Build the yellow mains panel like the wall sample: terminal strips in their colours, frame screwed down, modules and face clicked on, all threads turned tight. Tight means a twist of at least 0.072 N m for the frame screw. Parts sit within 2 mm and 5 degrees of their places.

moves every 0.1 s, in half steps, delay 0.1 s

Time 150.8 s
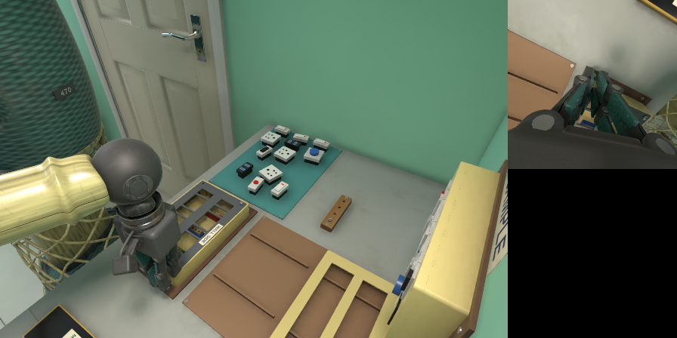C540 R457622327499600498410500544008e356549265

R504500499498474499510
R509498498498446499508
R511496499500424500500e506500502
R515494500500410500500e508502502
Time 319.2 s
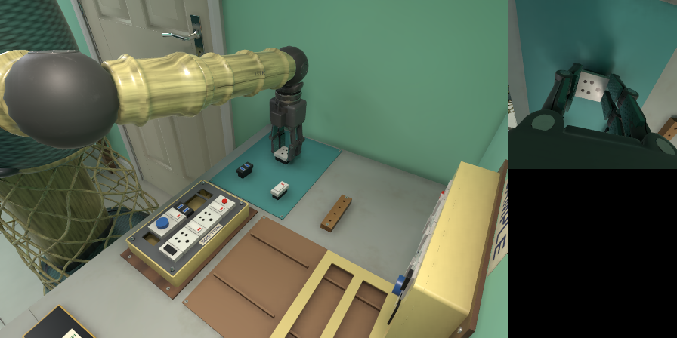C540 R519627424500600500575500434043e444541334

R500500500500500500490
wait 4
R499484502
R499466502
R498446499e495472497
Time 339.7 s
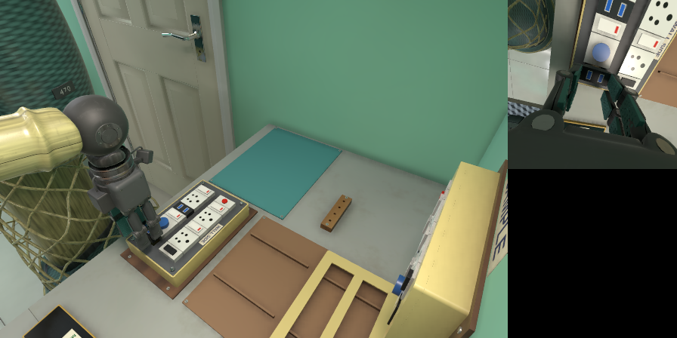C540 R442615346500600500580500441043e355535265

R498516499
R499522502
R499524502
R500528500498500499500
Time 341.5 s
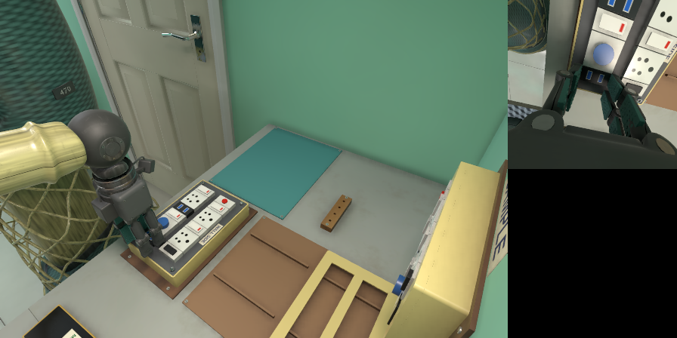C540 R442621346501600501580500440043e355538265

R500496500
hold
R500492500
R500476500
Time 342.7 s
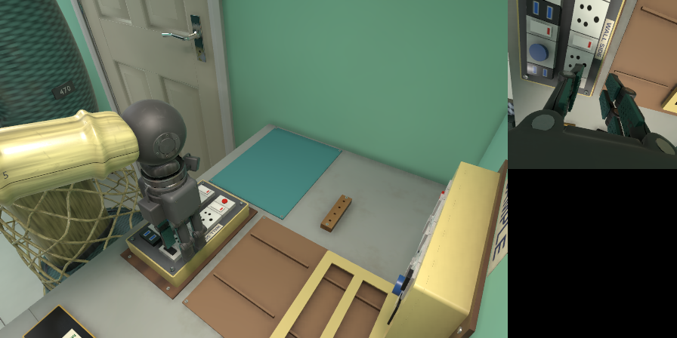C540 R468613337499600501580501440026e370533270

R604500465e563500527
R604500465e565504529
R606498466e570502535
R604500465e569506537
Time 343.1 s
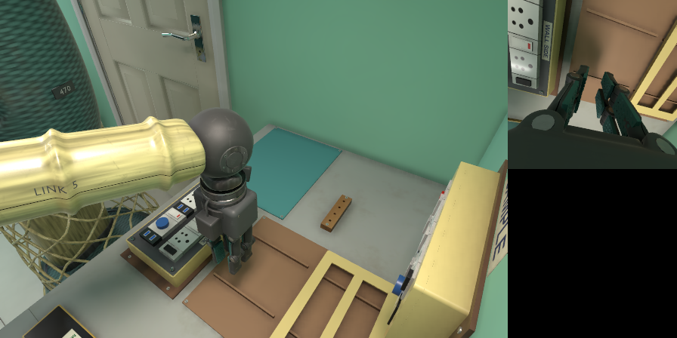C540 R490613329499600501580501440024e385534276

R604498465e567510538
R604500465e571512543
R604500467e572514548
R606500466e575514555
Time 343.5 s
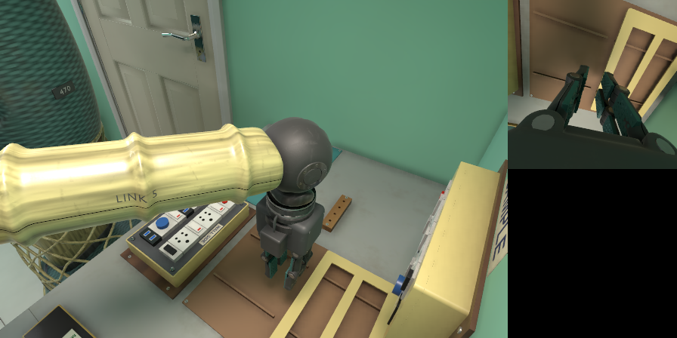C540 R513613321499600501580502440024e400536285

R592514470e569518553
R568536478e555524543
R541546486497502497500e533530525
R516546494
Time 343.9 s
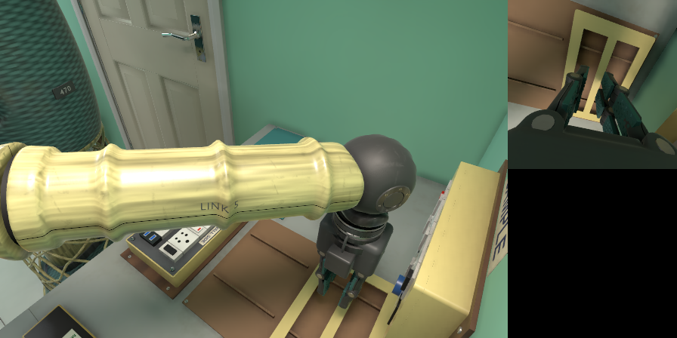C540 R532617315499600501580502440024e415540296

R504532499
R500516500
R500502500
hold
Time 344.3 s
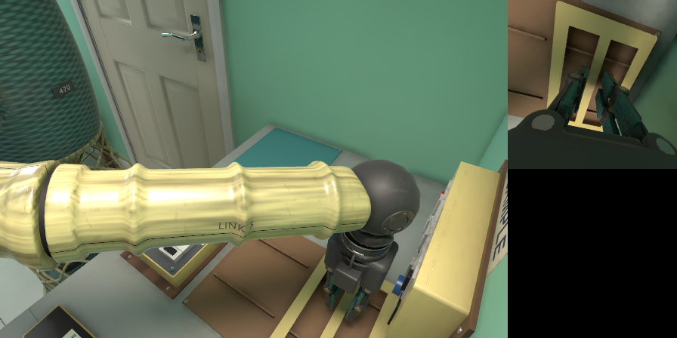C540 R534624314499600500580501440024e417544297

hold
hold
R499510502500498500500
R499520502
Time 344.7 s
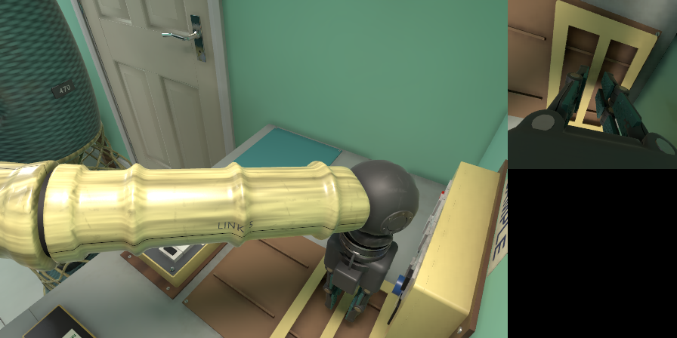C540 R534624314500600500580500440024e417544297

R499524502
R500520500
R500512500
hold
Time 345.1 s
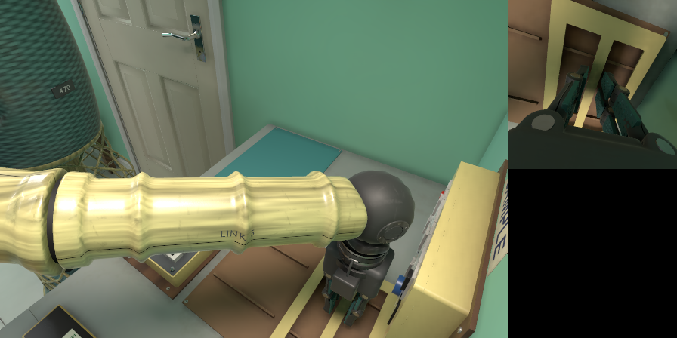C540 R534629314500600500580500440024e418546297

hold
R499500502500500500476
hold
R500498500
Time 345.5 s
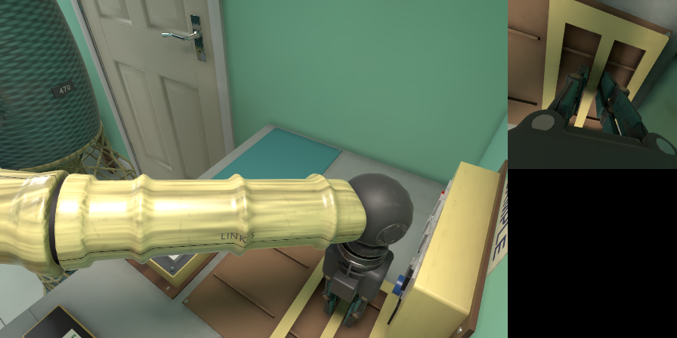C540 R534629314500600500580500440024e418546297

R500498500
hold
hold
R499484502
R499466502e497492497
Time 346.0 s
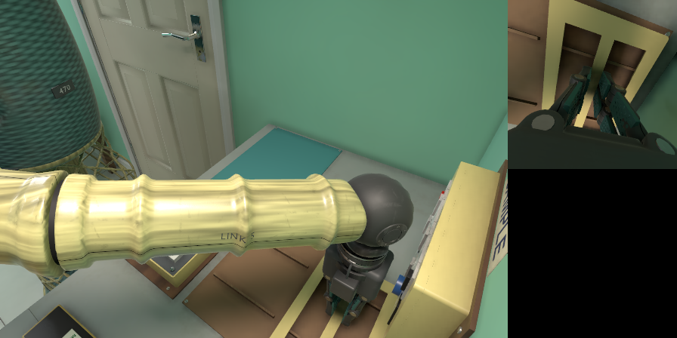C540 R534629314500600500580500440016e418546297

R500444500
R497436503
R482438514
R461454529e471470478
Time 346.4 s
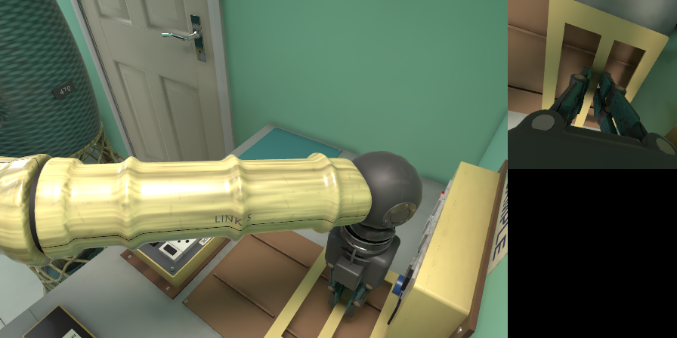C540 R534619314500600500580500440016e416541297

R439474544e459478467
R421492556e448484460
R414500562e450486462
R413502564e455490468
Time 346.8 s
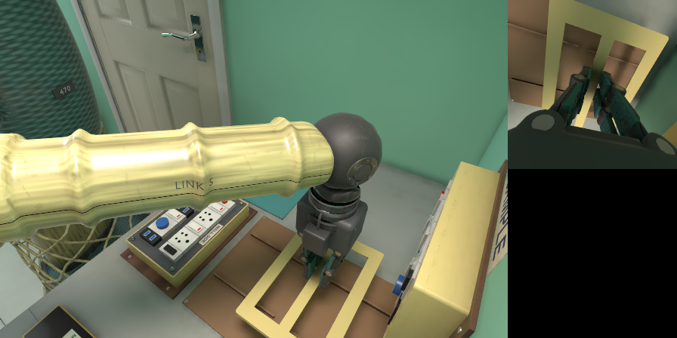C540 R522613323501600499580499440016e408535290

R415500567e454490470
R413500566e458492472
R413500564e464492478
R413500564e466492481
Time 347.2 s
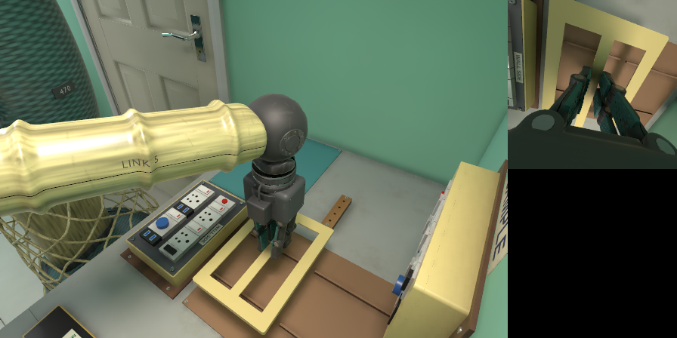C540 R503613337501600499580499440016e398533283

R413502566e471494484
R413502564e471492484
R413502564e476492488
R413502564e482498491
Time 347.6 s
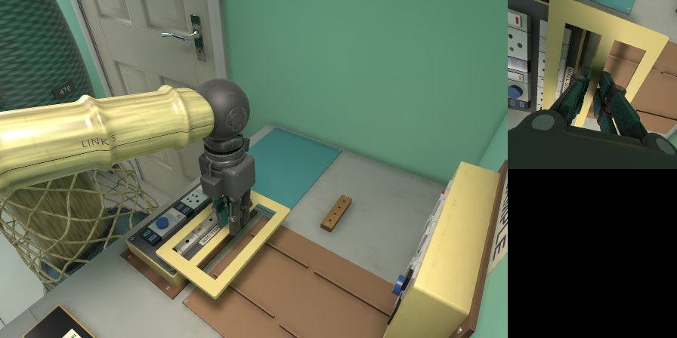C540 R485613351501600500580499440016e390531279

R418504561e487498495
R428510554e491500496
R457522532e500506500
R484532512e506514502
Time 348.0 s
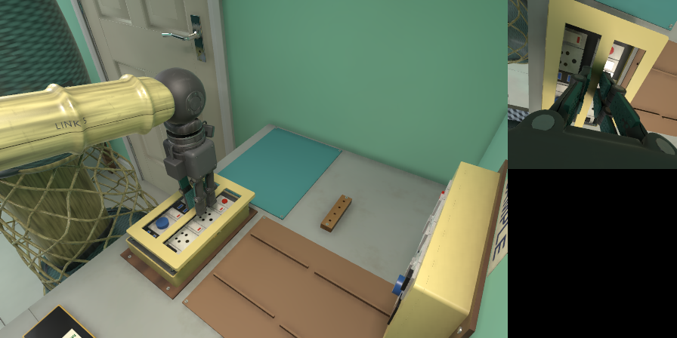C540 R469613362501600500580499440016e387530278

R499522502e506512502
hold
hold
hold
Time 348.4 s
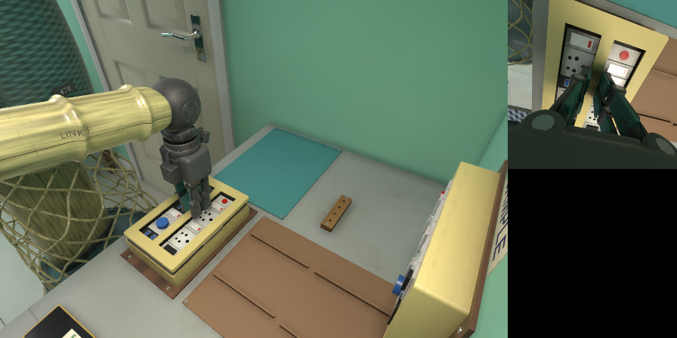C540 R466618365500600500580500441016e387532278

R500502500
R500506500
R500506500
R502506501
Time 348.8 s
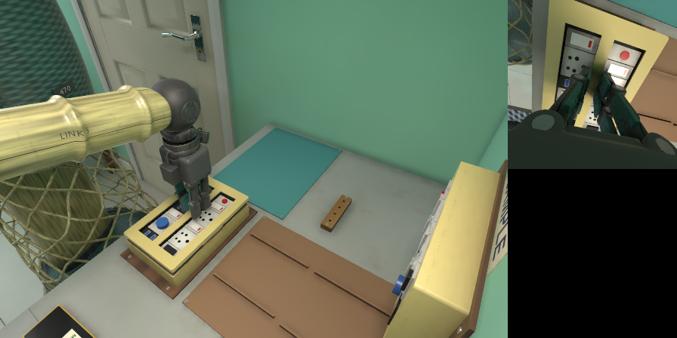C540 R466618365500600500580500440016e387532278

hold
R502504501500502500510
R501502502500500500506
R499500502
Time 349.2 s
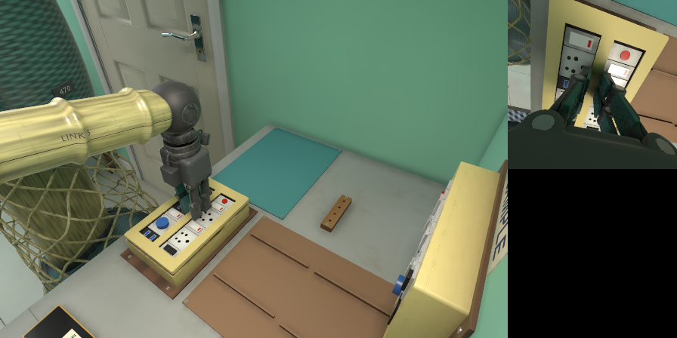C540 R466619365500600500580500440016e388533278

hold
R499498502
R500492500
R498484499500500500540
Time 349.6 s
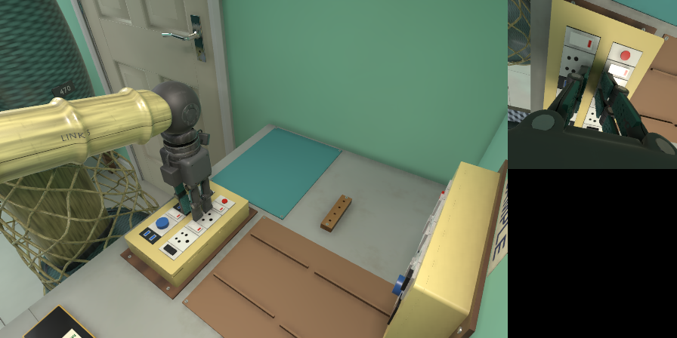C540 R466619365500600500580500440022e388532278

R492484490500500500540
R485488479500500500540e474504487
R481494477500500500540
R486498482500500500540
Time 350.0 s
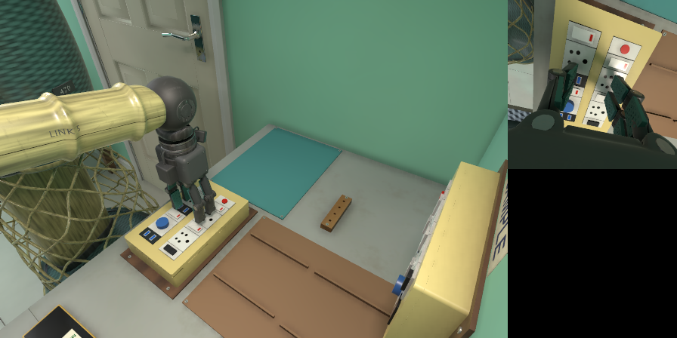C540 R465617363500600500580500440056e384532276

R494498492500500500536
R498500499
R500510500
R500522500
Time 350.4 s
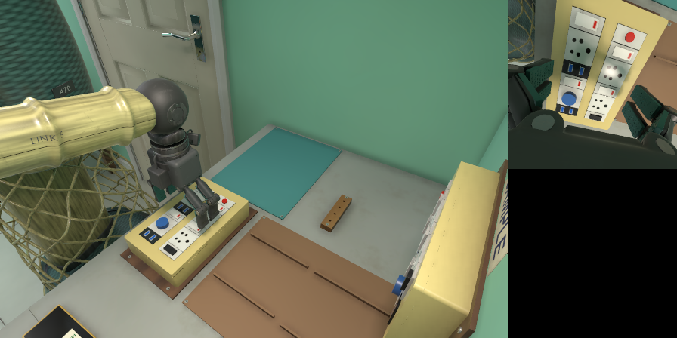C540 R462616360500600500580500440112e381532275

R500526500
R499524502
R499514502
hold
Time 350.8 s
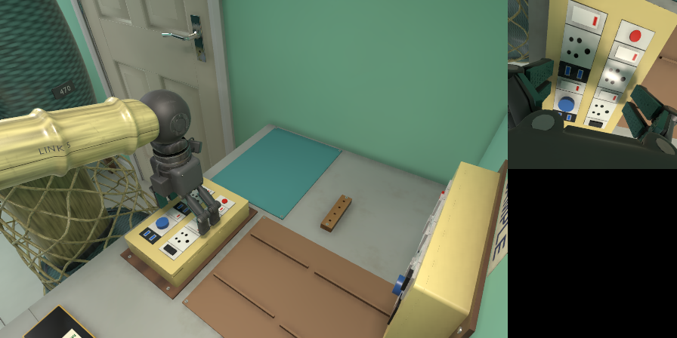C540 R462620360500600500580500440112e382534275

hold
R500506500
R502514501
R502518501e506516502
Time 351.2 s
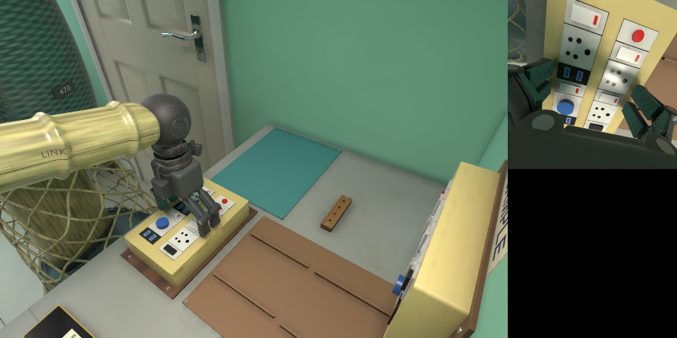C540 R462623360500600500580500440112e382534275

R500518500
R498518499
R498526499
R498534499
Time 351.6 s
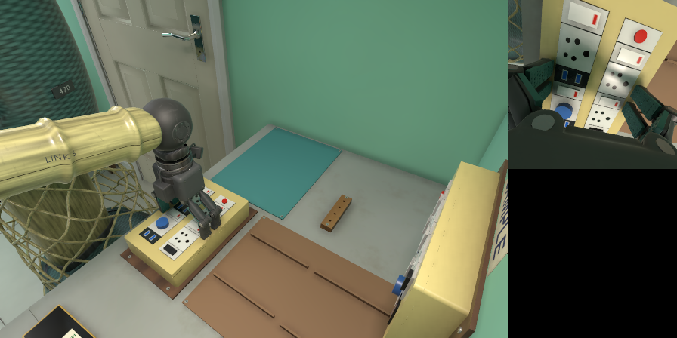C540 R462624360500600500580500440112e383536275

R498538499
R500538500
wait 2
R498524499
R498508499
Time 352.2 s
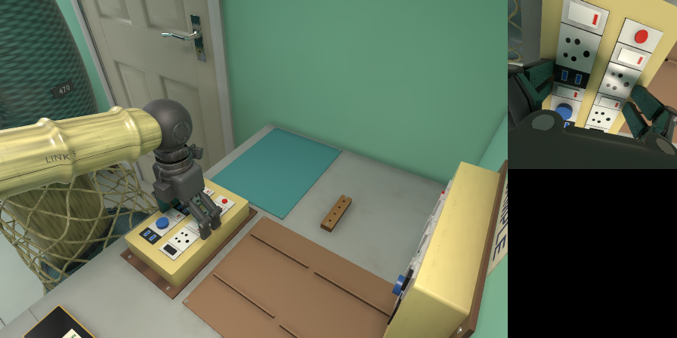C540 R462625360500600500580500440112e383536275

R498480499e494496498
R498450501e488482497
R492428508e486466498
R482428514e487464501
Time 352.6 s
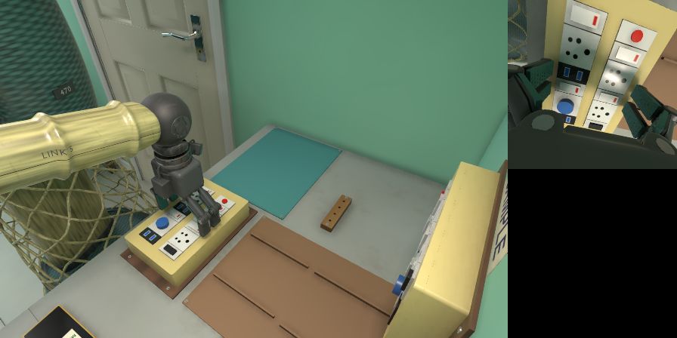C540 R462620360500600500580500440112e382534275

R474436520e487468501
R469444525e489472501
R472458522e493480502
R479472515e494486500
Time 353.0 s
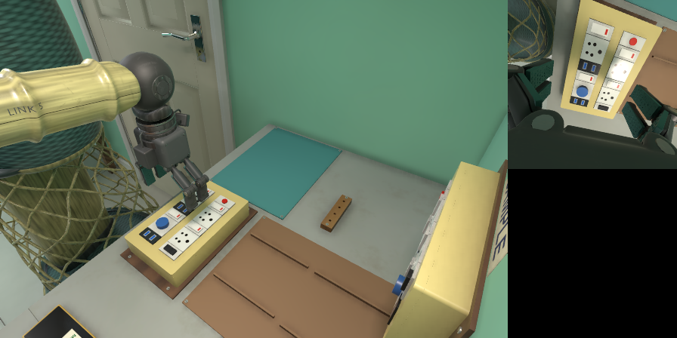C540 R457606364500600500580500440112e379527274

R490488508
hold
R499500502
hold
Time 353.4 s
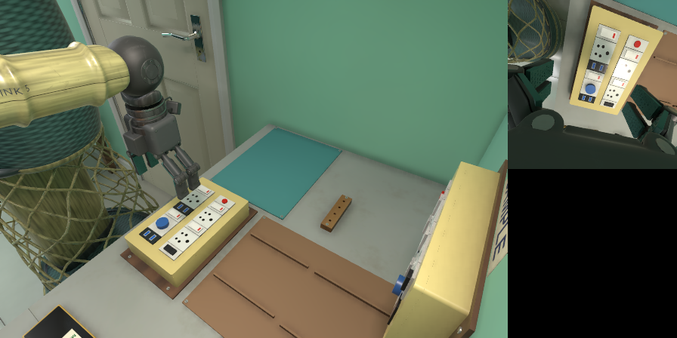C540 R454602366500600500580500440112e378525275

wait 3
R500502500
hold
R500500500
hold
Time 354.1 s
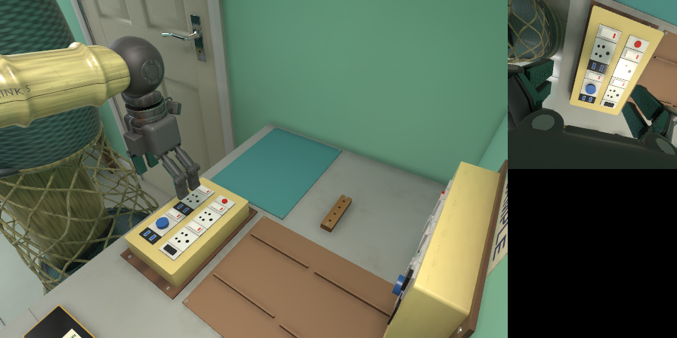C540 R454602366500600500580500440112e378525275

hold
hold
hold
hold
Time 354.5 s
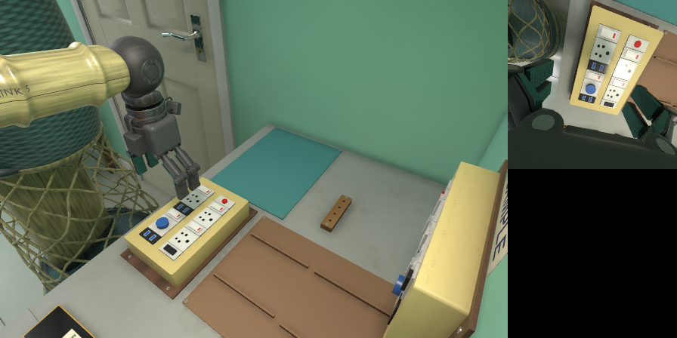C540 R454602366500600500580500440112e378525275

hold
hold
hold
hold
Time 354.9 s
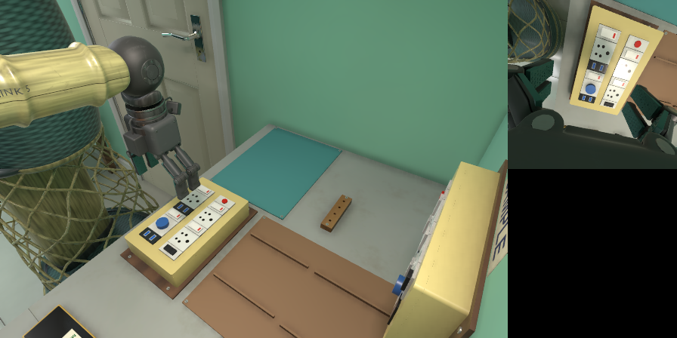C540 R454602366500600500580500440112e378525275

done
